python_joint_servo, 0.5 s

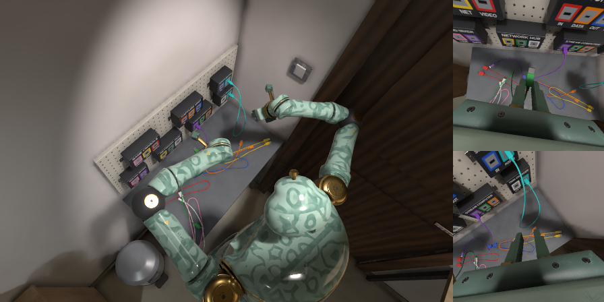R joints 105 68 -85 123 106 -104 97, 479 -322 1154, 49 -9 -87, -17 -98 0, 23. L joints 114 9 -101 103 107 -98 128, 481 -14 1121, 49 3 -87, 5 -100 -1, 14. Torso joints 377. Base. Camera 103 288 2103, 29 -36 -89, -63 -77 11
right.servo_j([1.828, 1.194, -1.490, 2.146, 1.851, -1.823, 1.692])
right.gripper.move(0.023)
left.servo_j([1.988, 0.164, -1.766, 1.797, 1.862, -1.712, 2.233])
left.gripper.move(0.014)
torso.move(0.377)
base.move(0.000, 0.000, 0.000)

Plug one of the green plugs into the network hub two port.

right.servo_j([1.828, 1.195, -1.490, 2.147, 1.851, -1.823, 1.691])
left.servo_j([1.790, 0.165, -1.861, 1.556, 1.648, -1.601, 2.170])
left.gripper.move(0.000)
